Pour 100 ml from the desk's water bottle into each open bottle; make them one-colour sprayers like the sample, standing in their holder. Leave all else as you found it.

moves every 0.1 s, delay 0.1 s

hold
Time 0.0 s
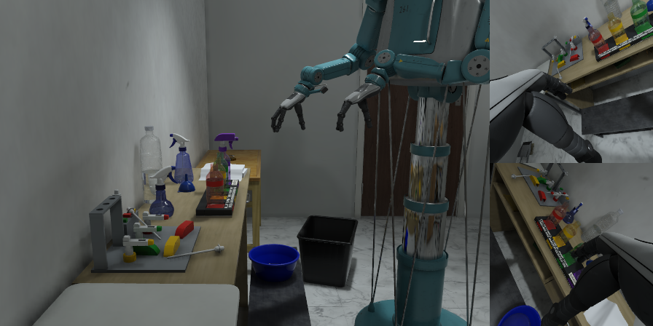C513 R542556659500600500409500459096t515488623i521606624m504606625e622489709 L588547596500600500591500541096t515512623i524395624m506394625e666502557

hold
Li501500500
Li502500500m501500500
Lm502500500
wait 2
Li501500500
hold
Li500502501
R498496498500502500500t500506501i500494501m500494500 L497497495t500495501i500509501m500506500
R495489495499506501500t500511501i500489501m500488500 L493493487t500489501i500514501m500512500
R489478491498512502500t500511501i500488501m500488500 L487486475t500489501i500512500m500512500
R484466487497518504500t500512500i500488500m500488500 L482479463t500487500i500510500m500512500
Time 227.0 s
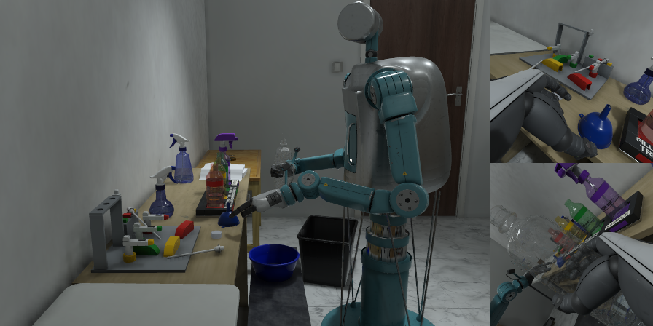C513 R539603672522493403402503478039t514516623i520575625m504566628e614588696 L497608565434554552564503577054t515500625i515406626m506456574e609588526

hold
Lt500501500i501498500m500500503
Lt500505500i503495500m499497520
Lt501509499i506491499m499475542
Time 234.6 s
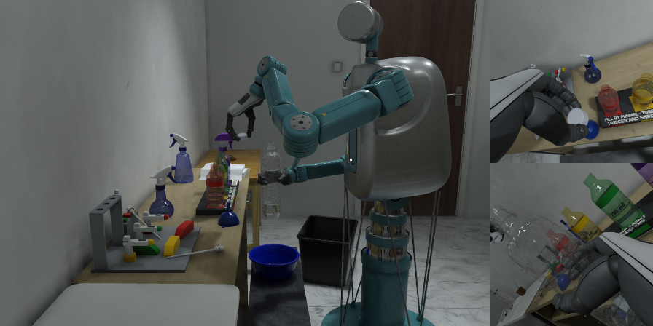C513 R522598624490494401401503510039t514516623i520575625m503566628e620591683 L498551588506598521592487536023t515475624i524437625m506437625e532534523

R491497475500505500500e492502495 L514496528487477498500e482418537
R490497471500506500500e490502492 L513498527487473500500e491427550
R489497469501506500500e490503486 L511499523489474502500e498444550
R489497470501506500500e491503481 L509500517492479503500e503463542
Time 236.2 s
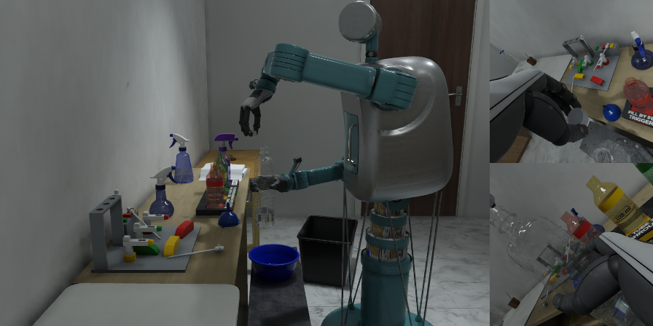C513 R513597589484494401401502516039t514516623i520575625m503566628e608593666 L504550586499600500556501583023t515475624i524437625m506437625e531498536

B505531563
B505534569
B506535572
B506535571
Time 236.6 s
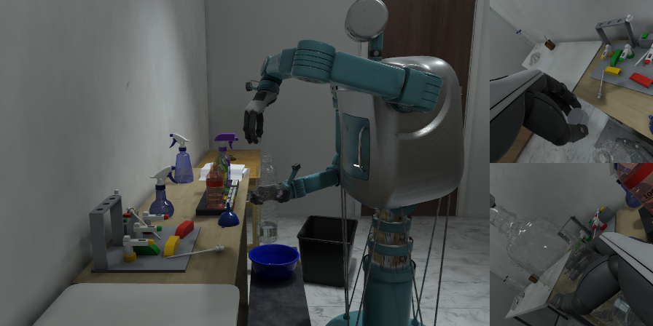C513 R517596552505494400400502495039t514516623i520575625m503566628e594593647 L509550548499600500538500592023t515475624i524437625m506437625e546498504

B505532567
B504529559
B504524549
Lm500508497 B503518536
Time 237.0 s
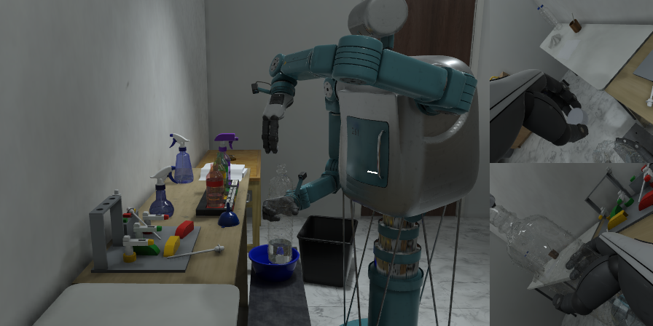C513 R527596520523494403403502477039t514516623i520575625m503566628e585593628 L520550515499600500521500598023t515475624i524437625m506437625e563498479

B502510522
B501503509
hold
hold
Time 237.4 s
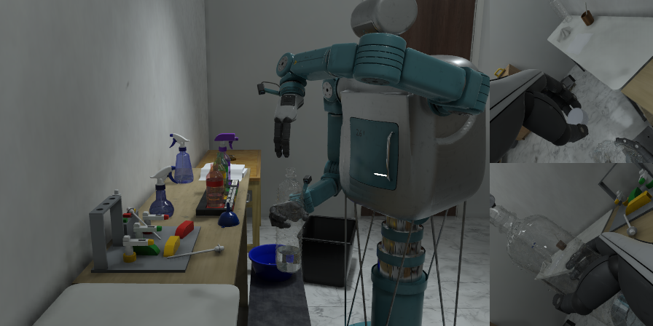C513 R530596514527494404404502473039t514516623i520575625m503566628e583593623 L523550508500600500517500599023t515475624i524437625m506437625e568498474

hold
hold
hold
R499500499
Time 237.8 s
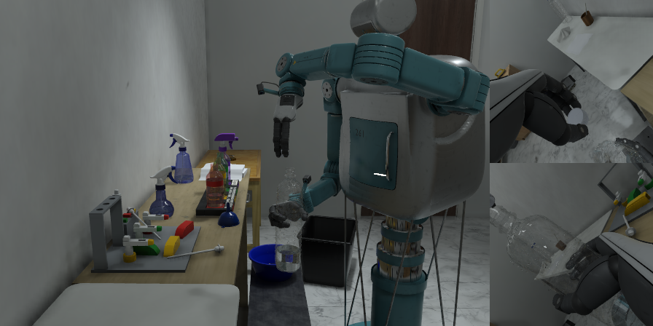C513 R530596514527494404404502473039t514516623i520575625m503566628e583593624 L523550508500600500517500599023t515475624i524437625m506437625e568498474

R496500493 L500504500
R492500486 L500508499e500498501
R489500481500500501500 L499511498e501496501
R487500478 L499511498e501495501
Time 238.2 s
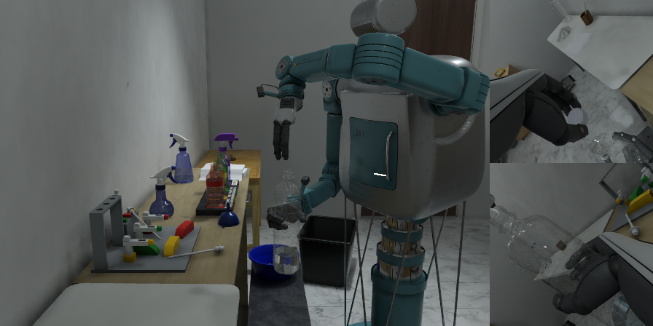C513 R527597509527494404404502473039t514516623i520575625m503566628e581593618 L522553508500600500517500599023t515475624i524437625m506437625e568497474

R488500480500500501500 L500511499e500499501
R490500484 L500511499e500498501
R494500491e492499493 L500510499e500498501
Re495499499 L500508499e500498501
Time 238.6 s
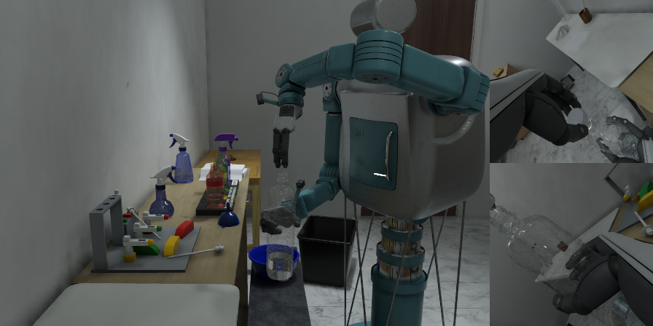C513 R523597502527493404404501473039t514516623i520575625m503566628e577592611 L522558507500600499517501599023t515475624i524437625m506437625e568496475

L500505499501499500500e500498501
R501499500 Le500500500
hold
hold
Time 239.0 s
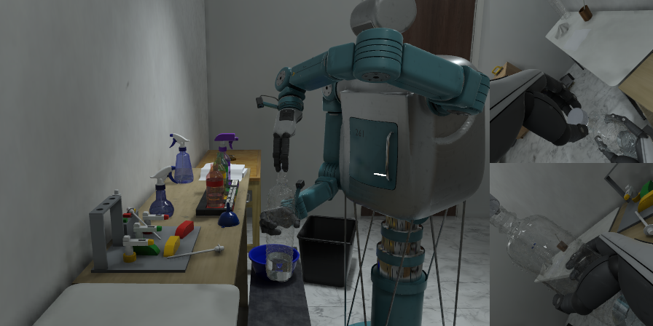C513 R523596502527493404404501473039t514516623i520575625m503566628e576592611 L522559507500600500516500599023t515475624i524437625m506437625e568496475

R500500500
L500501500
L500504501e499496504
L500506501e500494504
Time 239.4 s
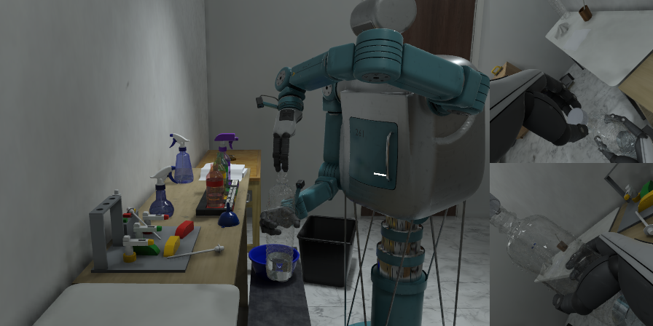C513 R523597502527494404404501473039t514516623i520575625m503566628e576592611 L522560507500600500516500599023t515475624i524437625m506437625e568496475

L500506500e500495503
R500500500 L500507500e499498502
L500507500
L500505500
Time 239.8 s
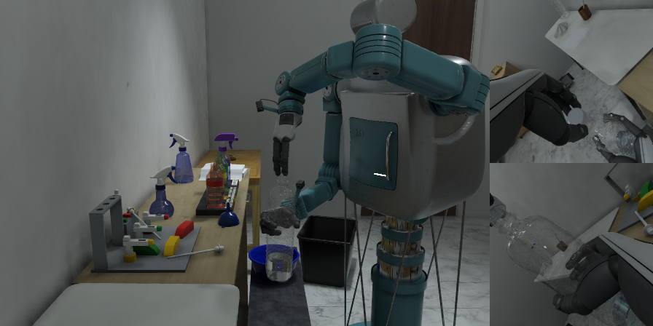C513 R523597502527494404404501473039t513516623i520575625m503566628e576593612 L522562507500600500516500599023t515475624i524437625m506437625e568495476

hold
hold
hold
R500500500501498501500 L500501501500511500500
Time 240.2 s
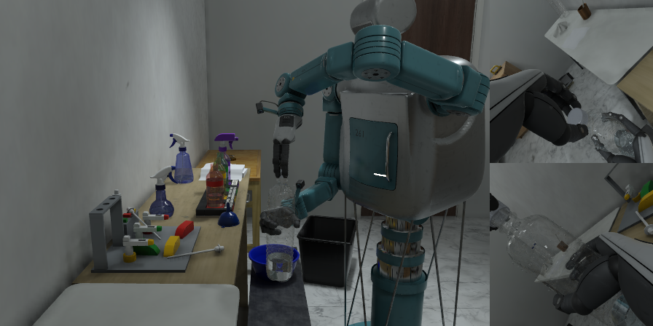C513 R523596502527493404404501473039t514516623i520575625m503566628e576593611 L522563507500600500516500599023t515475624i524437625m506437625e568495476

R500500500501495501500 L500501500500523500500
R500500500500492500500 L500500500500537500500
R501500500500491500500 L499500500500546500500e521493471
R501500500501490500500 L499500500500551500500
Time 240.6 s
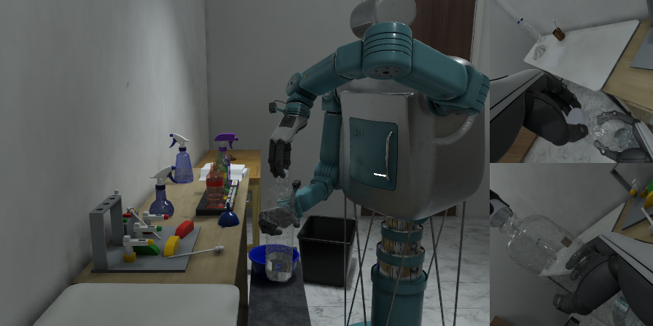C513 R524597502536493407407501464039t514516623i520575625m503566628e571592613 L522563507500600501560499580023t515475624i524437625m506437625e574493468

R501500500501489500500 L500500500500552500500
R500500500501489500500 L500500500500553500500e533505462
R500500500500490501500 L499500500500553500500
R500499500500490501500 L500500501500552500500e530507472
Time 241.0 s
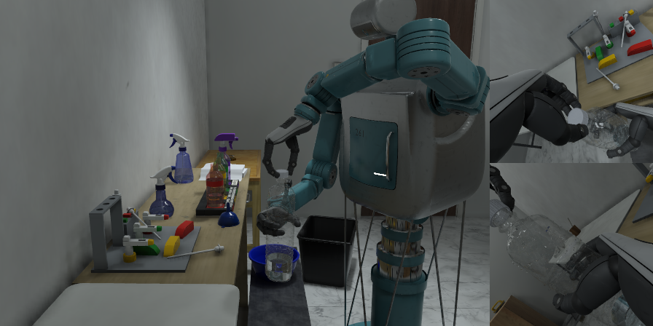C513 R525597502550493414414501450039t514516623i520575625m503566628e564591613 L522563507501600500599499517023t516475624i524437625m506437625e587495453

R501500501501490500500 L500501501500551500500e524502481
R500499501501490500500 L499500500501547500500t500481495m500507498
R500499500500491500500 L499499500501541500500
R500500500500492501500 L499500500500538500500
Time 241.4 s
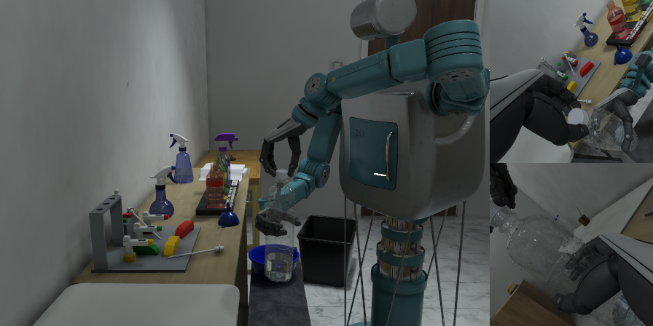C513 R525597503562493422421501438039t514516623i520575625m503566628e557589612 L522563508501600500588499452023t516475624i524437625m506437625e594497448

R500500500500493501500 L499500500500539500500e494530496
R500500501501492501500 L500500501500541500500
R501500500501491501500 L501501500500544500500
R501499500500490501500 L501500501500549500500
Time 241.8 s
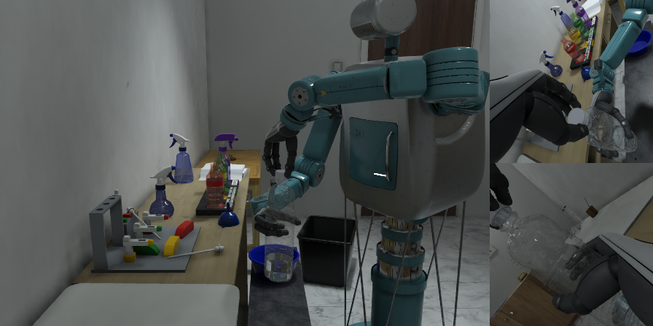C513 R526597503570494429429501430039t515516623i520575625m503566628e552587610 L522563508501600500547500412023t516475624i524437625m506437625e590509447

R501499500500490500500 L501500501500552500500
R500499501500489500500 L500500501500553500500e465510531
R501500501500489501500 L501500501499554500500
R501499500500489501500 L501500501499554500500
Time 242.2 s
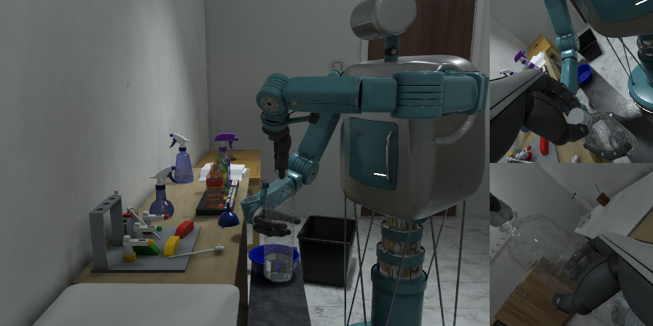C513 R526596504580493441441501420039t514516623i520575625m503566628e546583605 L522563508500600500475500403023t516474624i524436625m506437625e577515458

R501500500500491501500 L501501501499547500500
R500500500500493501500 L501500500499536500500e478496531
R501499500501496501500 L501500500499522500500
R501499500501498501500 L500499500498510500500
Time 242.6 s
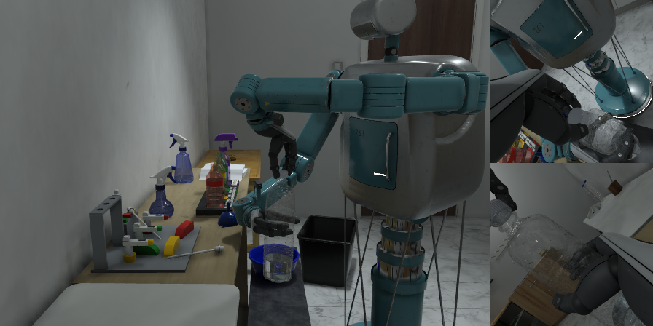C513 R527597504586494449449501414039t514516623i520575625m504566628e542581601 L522563508501600501429501429023t516474624i524436625m506436626e567515470

hold
hold
R500500499 Lt499482494m500508496
hold
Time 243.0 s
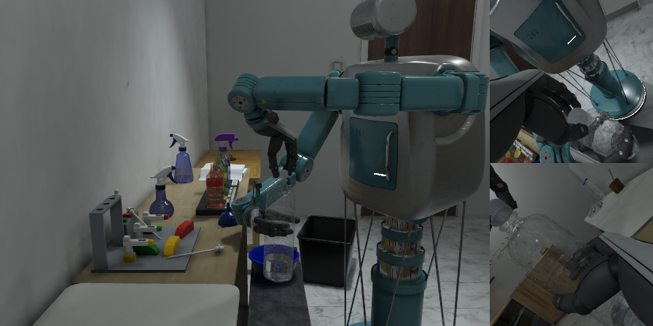C513 R527597504586494450450501414039t514516623i520575625m504566628e542581601 L522563508501600499428500431023t516474624i524436625m506436626e567515471

hold
hold
hold
hold
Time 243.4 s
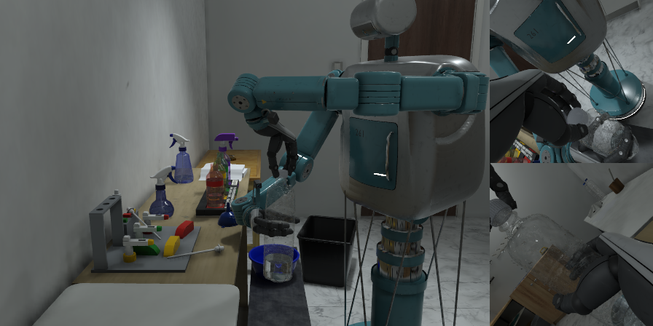C513 R527596504586494450450501414039t514516623i520575625m504566628e542580601 L522563508501600499428500431023t516474624i524436625m506436625e567515471

hold
hold
hold
Lt499488497i499506498m500505498
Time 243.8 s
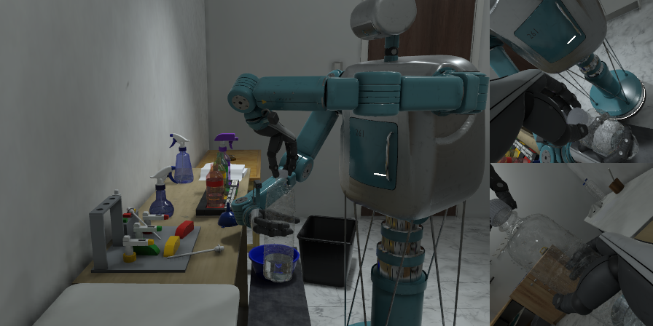C513 R527597504586494450450501414039t514516623i520575625m504566628e542581601 L522563508501600499428500431023t516474624i524436625m506436625e567515471

Lt500497500i500501500m500501500
Lt500501500i500499500m500499500
Lt500501500i500499500m500499500
Lt500502500i500498500m500498500
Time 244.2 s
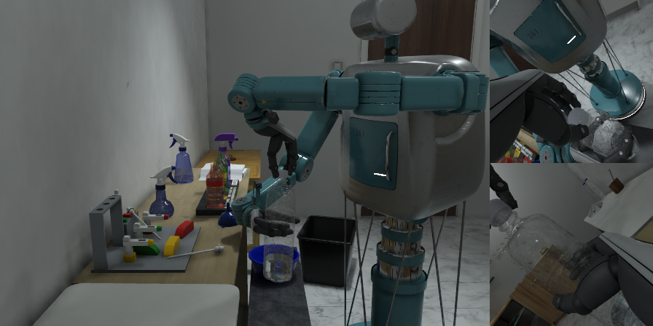C513 R527597504586494450450501414039t514516623i520575625m504566628e542581601 L522563508501600499428500431027t516476624i524434626m506435625e567515471

Lt500502500i500498500m500498500
Lt499505500i500493500m500492500
R500499500500500500500 Lt499504500i499492500m500493500
Lt499501500i500495500
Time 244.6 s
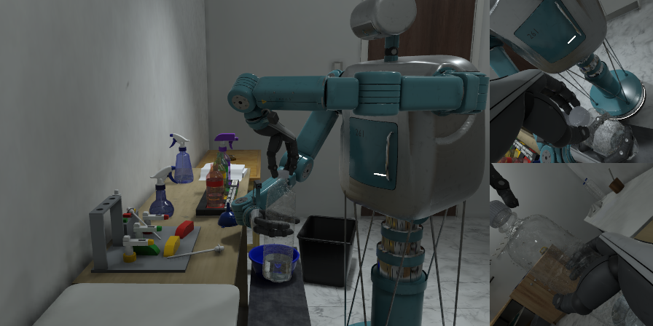C513 R527597504586494450450501414039t514516623i520575625m503566628e542580601 L522563508501600499428500431037t516480624i524428626m506428625e567515471

hold
R500500500500501500500 L500500500500497500500t500502500i500498500m500497500
R500500500500504500500 L500500500500487500500t500503500m500497500
R500500500500507500500 L500500500500474500500
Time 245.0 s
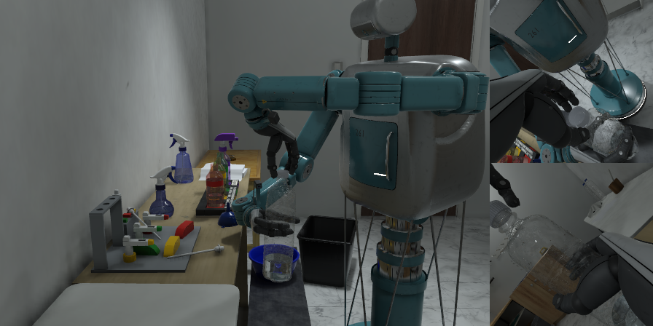C513 R527597504585494448448501415039t514516623i520575625m503566628e543581602 L522563508501600499433500426041t515481624i524425626m506425625e568515469

R500500499500511500500 L500500500500459501500e524500465
R499500499500514501500 L500500500500449501500
R500499500500515501500 L500499499501445500500e536494460
R500499500500515500500e519510516 L500499500501445500500
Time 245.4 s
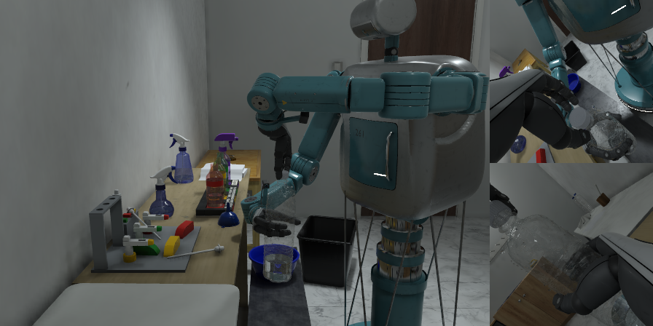C513 R526597503574494433433501426039t514516623i520575625m503566628e550586608 L522563508501600499494499400043t515483624i524424626m506424625e580514455

R500500500500515500500 L500500500501446500500
R500500500500514500500 L500500500501448501500e529475481
R500499500500512500500 L500499500501454501500
R500499500500511500500 L500498500501460500500e513467498
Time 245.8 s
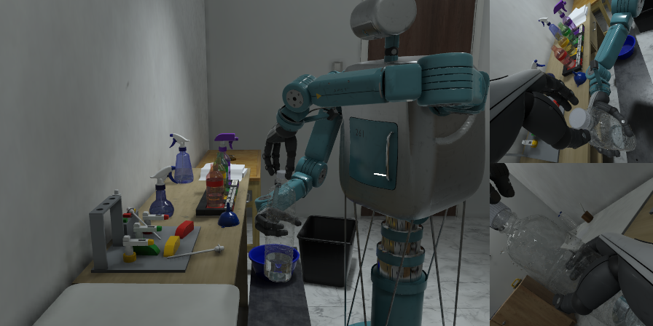C513 R525597503560494420420501440039t514516623i520575625m503566628e558589613 L522563508500600499562499422043t515483624i524424626m506424625e592505447

R499500500500510500500 L500500500501462500500
R499500499500510500500 L501500500500463499500e501481505
R500499499500510500500 L501500501500463499500e495499502
R500500499500511500500 L500500500500460500500t500499500i500501500m500501500e491512503
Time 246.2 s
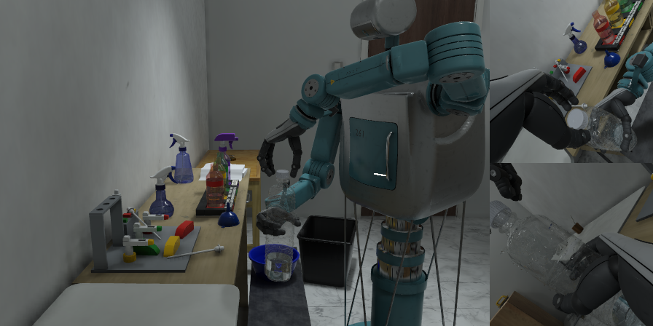C513 R525597502547494412412501453039t514516623i520575625m503566628e564591614 L522563508502600500593498464043t515483624i524424626m506424625e593497448

R499500500500512500500 L499500499500454501500t500494499i500503499m500503499
R500499500501513500500 L499499499500450501500t500497500i500502500m500503500
R500500500501512500500 L500499500500457501500t500493499i500504499m500503499
R500499500500509500500 L500499501500468501500t500501500i500499500m500499500
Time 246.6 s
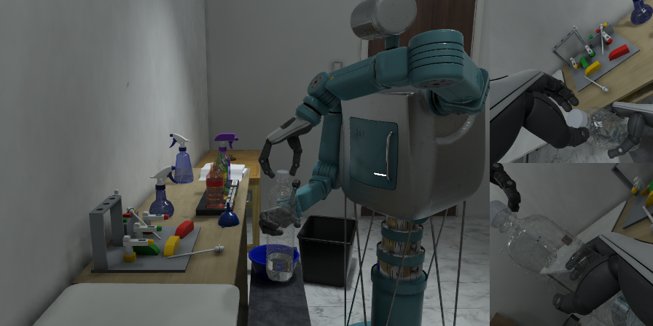C513 R524597502531494405405501469039t514516623i520575625m503566628e573592613 L522563508500600500596500527036t515478624i524427625m506427625e585499454

R500500500 L500500500500483500500i500500501m500499500
Lt500503501i500499501m500500501
hold
hold
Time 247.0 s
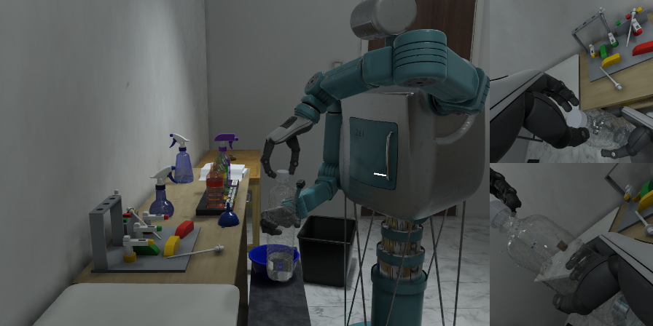C513 R524597502527494404404501473039t514516623i520575625m503566628e576592612 L522563508500600501591500541038t515480624i524426626m506427626e582498456

Lt500499500i500503500m500501500
L501501500499500500500t500498500
L502502500t500494499i500504499m500503499
Lt500498500i500504500m500503500
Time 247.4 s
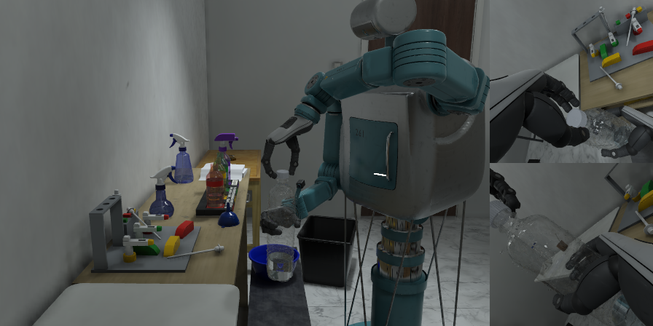C513 R524597502527494404404501473039t514516623i520575625m503566628e576592612 L522563508500600500591500541034t515478624i524430626m506428625e582498456

Lt500495500i500506500m500505500
Li500505500m500505500
Lt500496500i500507500m500505500
Lt500500499i500502500m500501500
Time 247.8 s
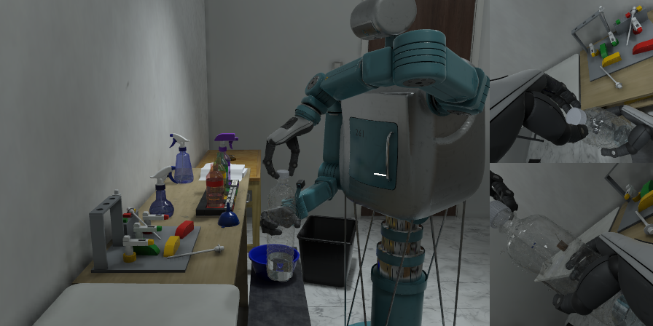C513 R524597502527494404404501473039t514516623i520575625m503566628e576592612 L522564508500600500591500541026t515475625i524435626m506433626e582498456

Lt501493499i499504499m500503499
Lt501485496i499506497m500506497
L500500500500501500500t502481495i499509497m500508497
R500500499501497500500 L500500500500509500500
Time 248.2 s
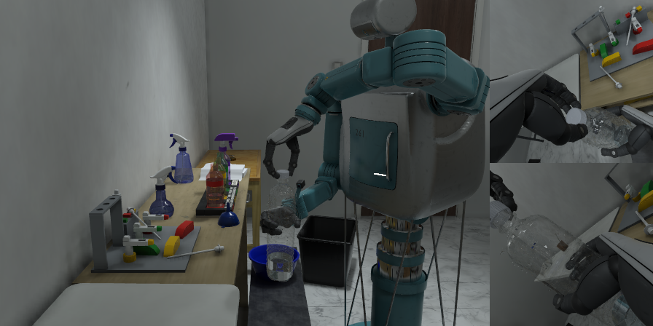C513 R524596502527494404404501473039t514516623i520575625m503566628e576592612 L522564508500600500591500541023t515473624i524436625m507434625e582498456

R501500500501492500500 L501500500500519500500t501482495i498510497m499508497e513499488
R501500500500487500500 L501500500500532500500
R501500500500484500500 L500500500500541500500
R501500499500483500500 L500500499501545500500
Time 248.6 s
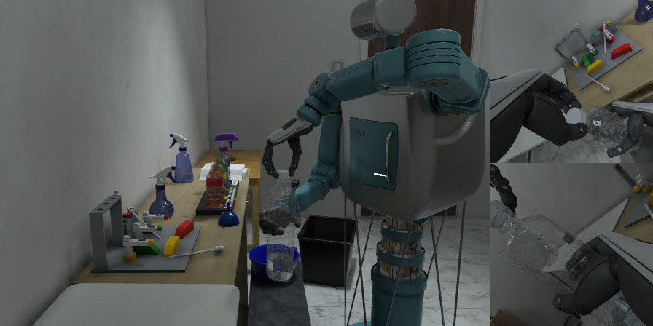C513 R525597502542494410410501457039t514516623i520575625m503566628e567592614 L523564508500600499600500501023t516473624i524436625m506434625e589500450

R500500500501483500500 L500500499501545499500
R500500501501484500500 L500500500500543500500e511503492
R500500501500485500500 L500500500500540501500
R501500500500485501500 L500499500500540501500e498521497
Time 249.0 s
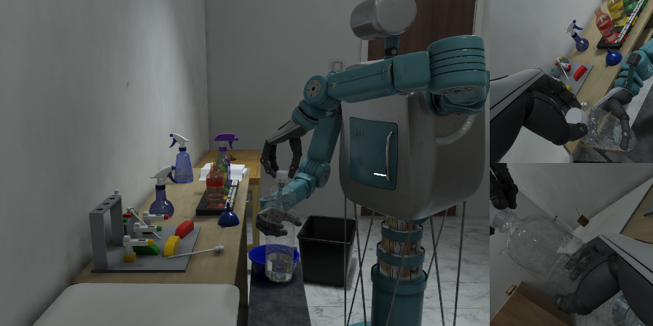C513 R526597503562493422422502438039t514516623i520575625m503566628e557589612 L523564508500600500582500443023t516473624i523436625m506434625e595502446

R501500500501484501500 L500500499500543500500
R501500501501483500500 L500500499500545500500
R501500501500483500500 L500499500500547500500
R501500501500484501500 L501500501500543500500
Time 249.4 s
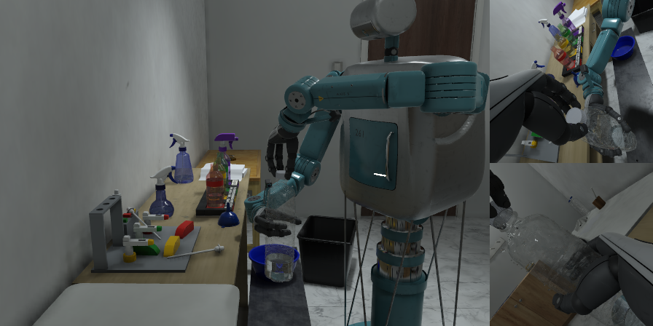C513 R527597504579493439439502421039t515516623i520575625m503566628e547585607 L523564507500600500533500406023t516473624i523436625m506434625e589513448

R501500500500487501500 L500500501500534500500
R501500500500491501500 L500499501500523500500
L500499501499511500500
hold
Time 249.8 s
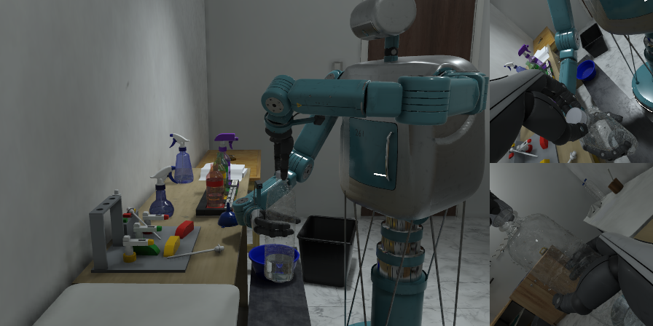C513 R527597504586494450450501414039t514516623i520575625m504566628e542581601 L523564508500600500498500400023t516473624i523436625m506434625e582517453

hold
L500499500500500500500t499482495
L500499500500501500500t499479494i499511497m501508498
L500499500500505500500t501470489i498516495m500513495
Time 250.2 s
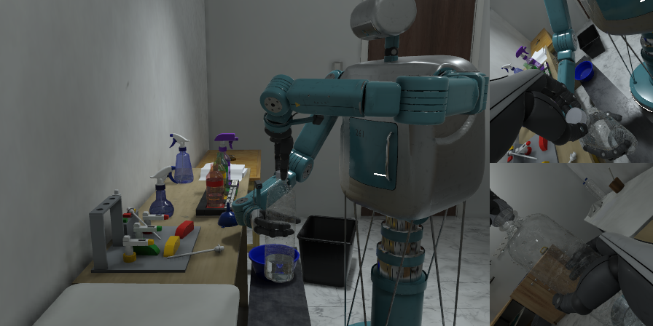C513 R527597504586494450450501414039t514516623i520575625m504566628e542581601 L523564507500600500498500400023t515473624i524436625m506434625e582517453

L500499500500511500500t501469488
L500500500500518500500t502468488i497518494m499515494
R500500500 L500500500500524500500e484499517
L500499500500526500500
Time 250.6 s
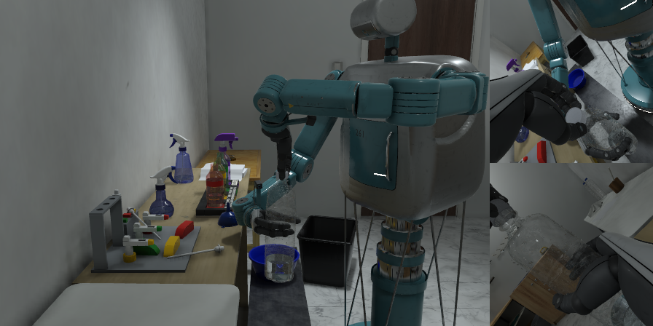C513 R527597504586494450450501414039t514516623i520574625m504566628e542581601 L523564507500600500474500403022t515472624i524436626m505435625e577517457

L500499500500527500500
L500500501500527500500
L500500501499527500500
L500499500499523500500t497468487
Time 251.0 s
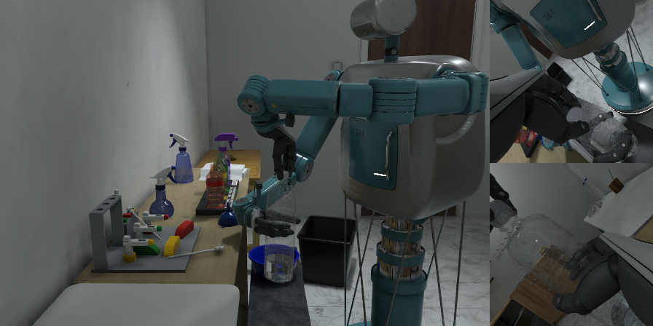C513 R527597504586494449449501414039t514516623i520574625m504566628e542581602 L523564507500600500440500420021t520472624i524436626m505436625e570518466

L500499500500517500500e490495515
L500500500500510500500t493469487i497519493m501512495
hold
hold
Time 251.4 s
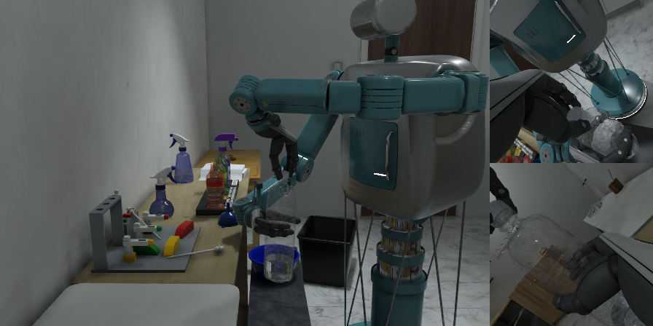C513 R527597504586494449449501414039t514516623i520575625m504566628e542581602 L523564507500600500428500430020t522471624i524435626m505436625e568516470

Lt491469487
hold
L500499500500502500500
L500499500500505500500t490469487
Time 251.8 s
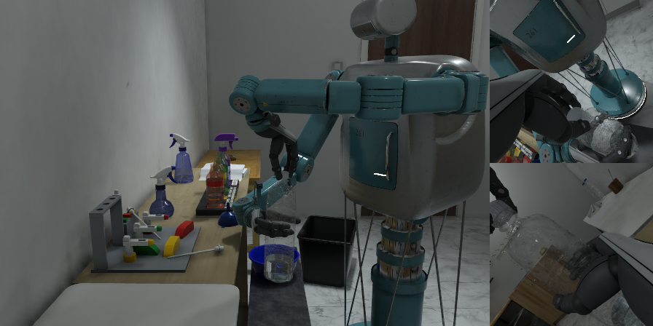C513 R527597504586494449449501414039t514516623i520575625m504566628e542581602 L523564507500600500428500431021t521472624i523436626m505436625e568516470

L500499500500508500500
Rt500524496i499491499m501481493 L500500500500512500500t489469487
L500500501500513500500
L500500501500512500500t488469487
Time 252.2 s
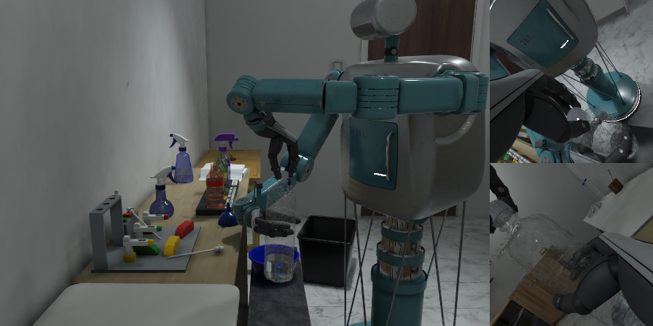C513 R527597504586494449449501414039t514516623i520575625m504566628e542581602 L522564507500600500419500441020t521471624i523436626m506436625e566516473

L501499500500508500500
L501499500t487469487
L500499500500502500500
Lt486469486i498518493
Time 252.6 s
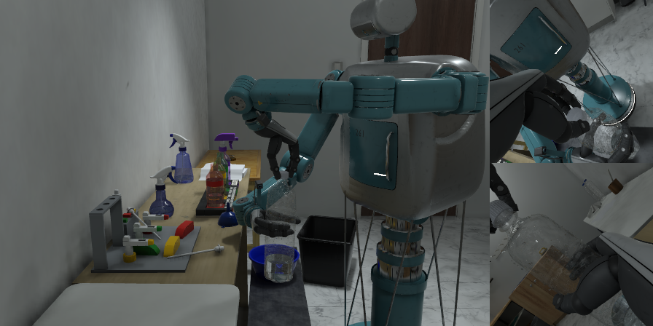C513 R527597504586494449449501414039t514516623i520575625m504566628e542581602 L523564507500600500416500446021t520471624i523436626m506436625e565516474

hold
hold
hold
L501500501500499500500
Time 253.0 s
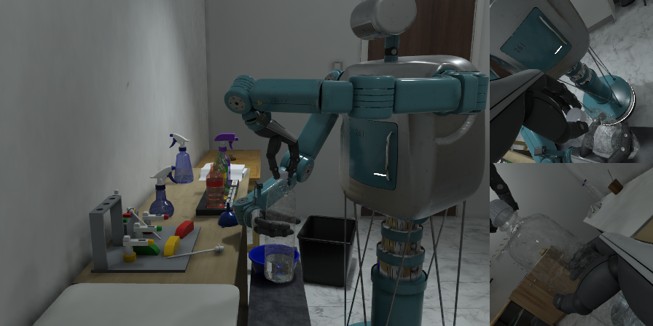C513 R527597504586494449449501414039t514516623i520574624m504566628e543581602 L522564507500600500416500446020t518471624i524437625m505435625e565516474

L501500501500496500500
L500499500500492500500t489470487i498516494
L500499500500490500500
L500499500500491500500
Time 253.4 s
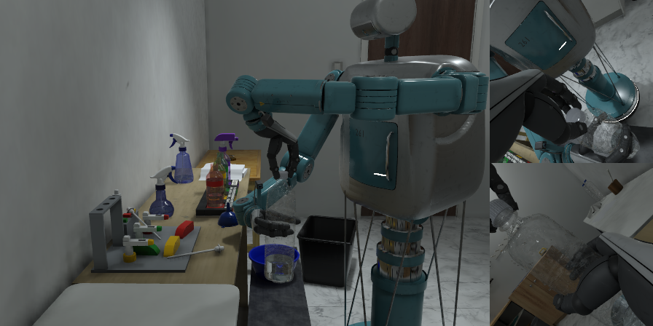C513 R527597504586494449449501414039t513516623i520574624m504566628e543581602 L522564507500600500423500436020t515471624i525438625m506434626e566517472

L501499500500494500500i497514495m501516493
hold
L500499501500500500500
hold
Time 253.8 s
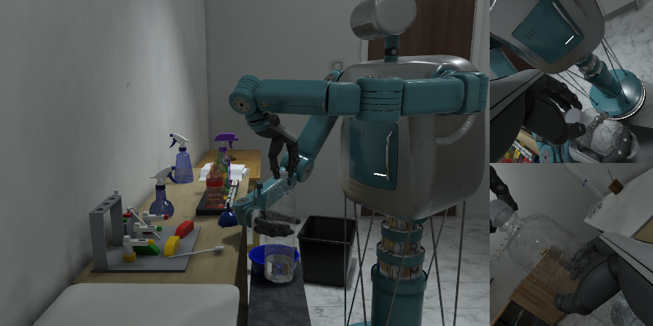C513 R527597504586494449449501414039t513516623i520574625m504566628e542581602 L523564507500600500427500431020t513471624i525438625m507433626e567517470

hold
hold
Rt501512499i500496500m501490497
Rt499500500i500499500m500499500 Lt495470487
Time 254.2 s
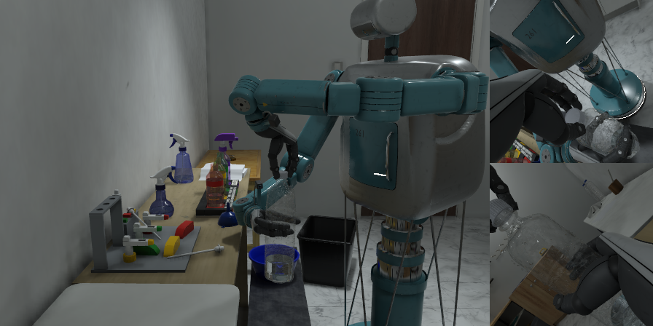C513 R527597504586494449449501414039t513516623i520574625m504566629e542581602 L523564507500600500427500431020t513471624i525438625m507433626e567517470

Rt500499500i500501500m500501500
Rt500499500i500501500m500501500
Ri500502500m500501499
Rt500501500i500502500m500501499 Lt499471488
